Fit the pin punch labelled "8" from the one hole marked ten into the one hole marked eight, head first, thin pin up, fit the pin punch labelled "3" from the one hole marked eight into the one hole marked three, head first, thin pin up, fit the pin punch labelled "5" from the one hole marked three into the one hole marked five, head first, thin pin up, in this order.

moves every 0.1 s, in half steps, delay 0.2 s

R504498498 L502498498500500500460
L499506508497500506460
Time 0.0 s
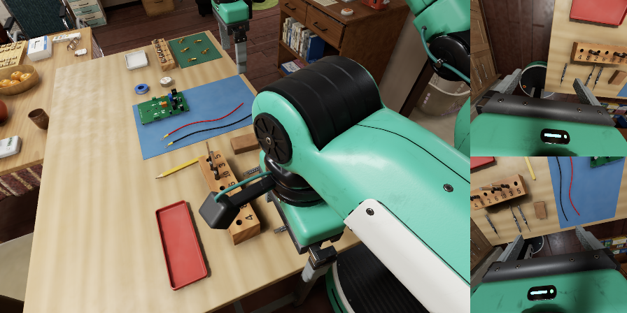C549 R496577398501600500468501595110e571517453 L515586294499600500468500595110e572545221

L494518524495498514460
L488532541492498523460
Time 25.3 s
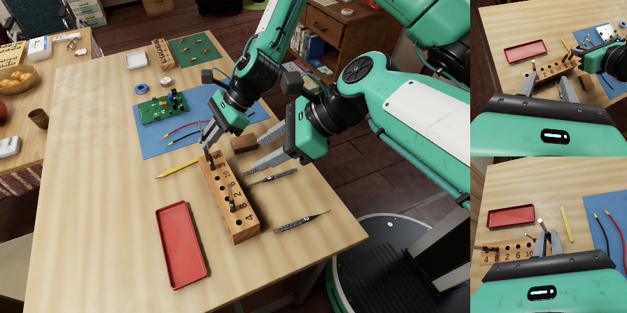C549 R473614363435571471460500592011e553532448 L507592336430570510515500599050e569533242

R504528500
R504520500
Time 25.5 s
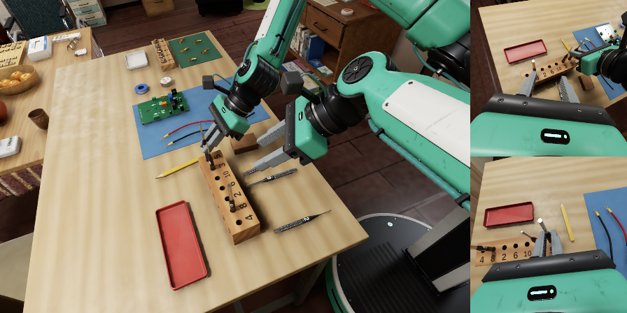C549 R473618363435571471460500592011e551534448 L507592336430571510515500599050e569533242

R504514498
R502506498
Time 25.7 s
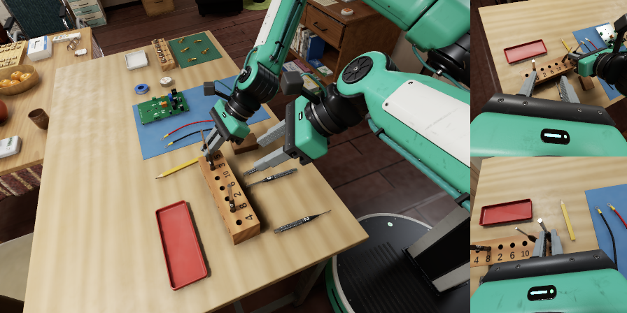C549 R473621363435570471460500592011e550537448 L507592336430571510515500599050e569533242

R502502498
hold
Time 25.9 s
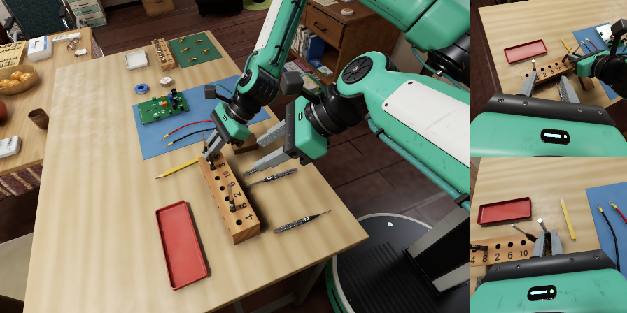C549 R473623363435570471460500592011e550538449 L507592336430571510515500599050e569533242

hold
R502502500500500498510
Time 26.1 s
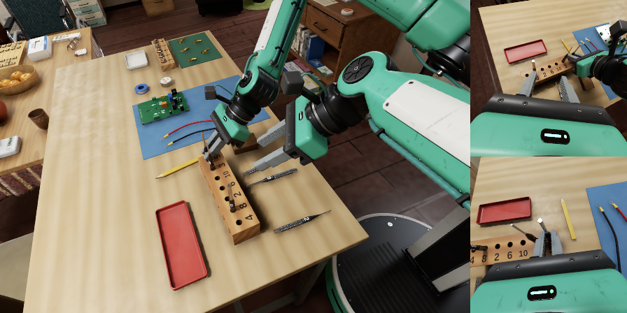C549 R473624363435570471460500592011e549538448 L507592336430570510515500599050e569533242

hold
hold
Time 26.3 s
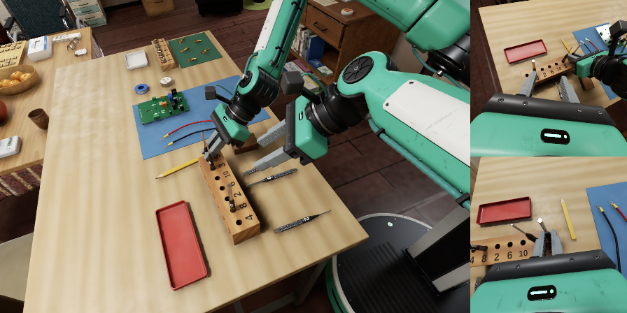C549 R473624363435570471460500592011e549538448 L507592336430570510515500599050e569533242

hold
R506494499
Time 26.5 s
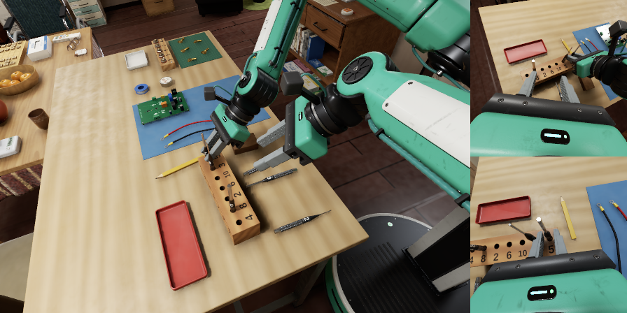C549 R473624363436571471460500592021e549538448 L507592336430571510515500599050e569533242

R516484503
R529474511
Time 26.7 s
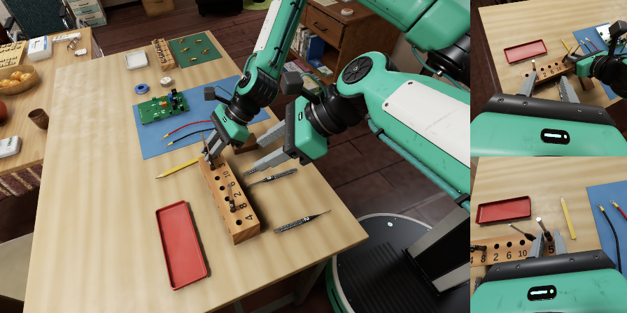C549 R473624363436571471460500592021e549538448 L507592336430571510515500599050e569533242

R541462518
R548454520
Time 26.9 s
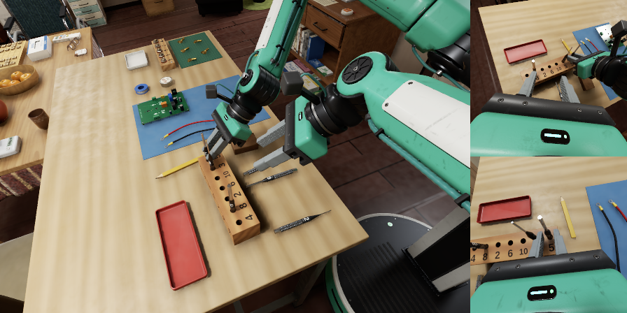C549 R474623364436571472460500592021e550538449 L507592336430571510515500599050e569533242

R544444524
R538434525500500500529
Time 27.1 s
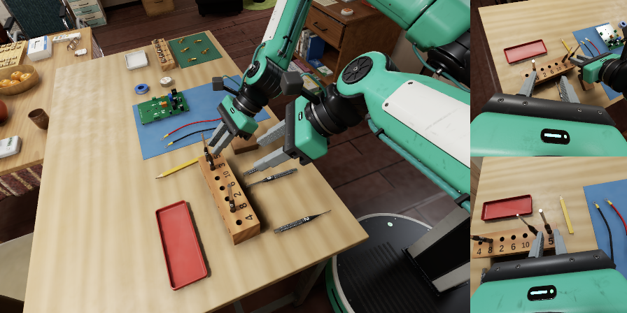C549 R479619366436571471460500592021e554537452 L507592336430570510515500599050e569533242

R530424527
R524420526
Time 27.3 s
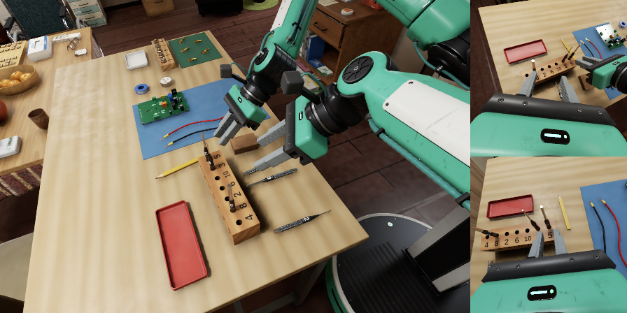C549 R484613369436571471460500591023e560536457 L507592336430570510515500599050e569533242

R520426524
R516438520502502500500
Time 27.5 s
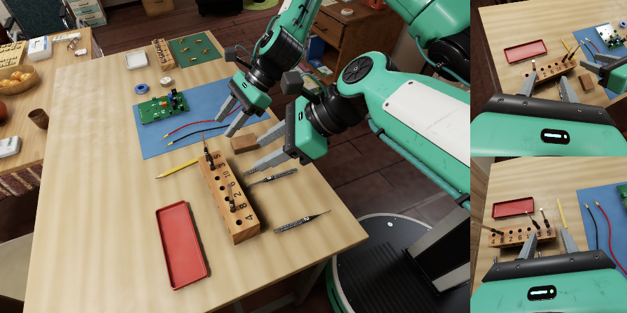C549 R487605372436571471459501591050e566534461 L507592336430570510515500599050e569533242

R511454515
R507470511
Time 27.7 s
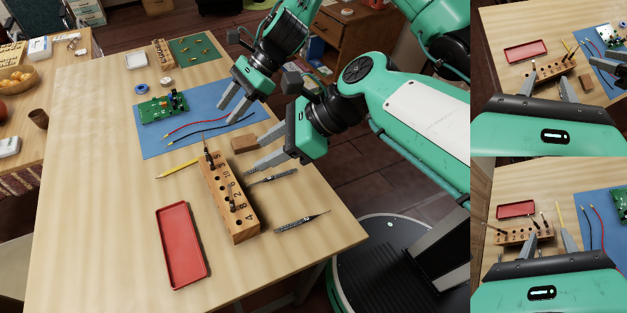C549 R488599374436571471459501591050e572533464 L507592336430570510515500599050e569533242

R504484504
R502492500500500502500
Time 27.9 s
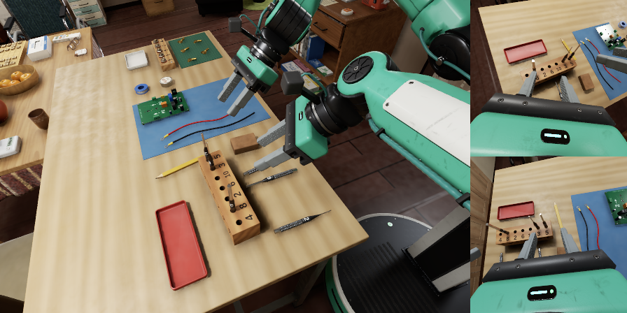C549 R489594376436571472460500592050e575532465 L507592336430570510515500599050e569533242

hold
hold
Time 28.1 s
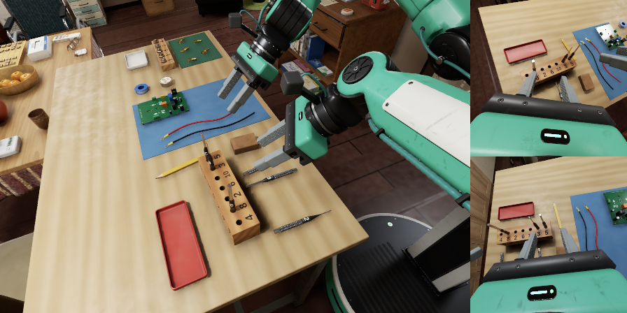C549 R489593376436571472460500592050e576532466 L507592336430570510515500599050e569533242

hold
hold
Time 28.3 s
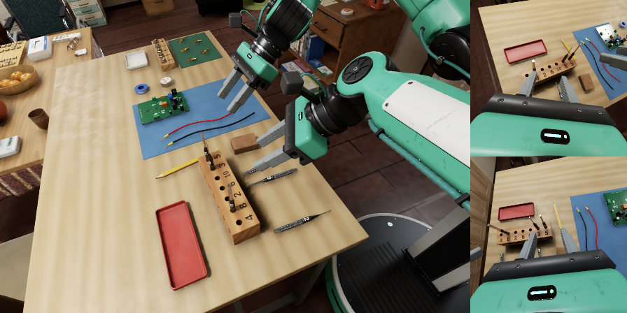C549 R489593376435571472460500592050e577532466 L507592336430571510515500599050e569533242

hold
hold
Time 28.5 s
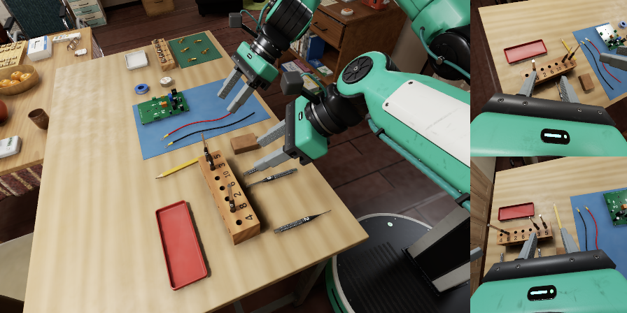C549 R489593376435571472460500592050e577532466 L507592336430570510515500599050e568533242

hold
hold
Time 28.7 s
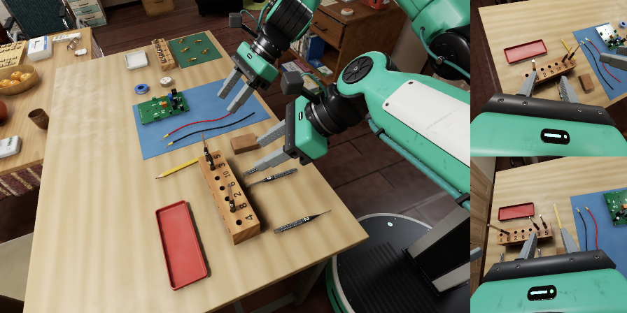C549 R489593376435571472460500592050e577532466 L507592336430570510515500599050e569533242

hold
hold
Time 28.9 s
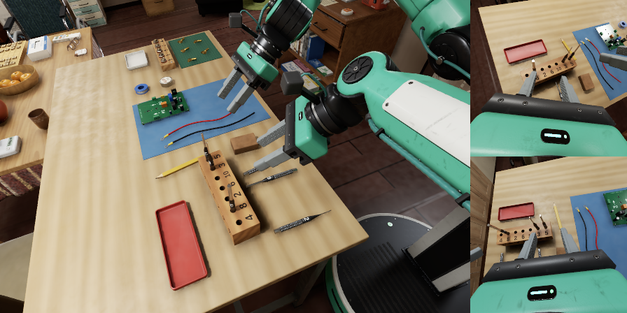C549 R489593376435571472460500592050e577532466 L507592336430570510515500599050e569533242

done
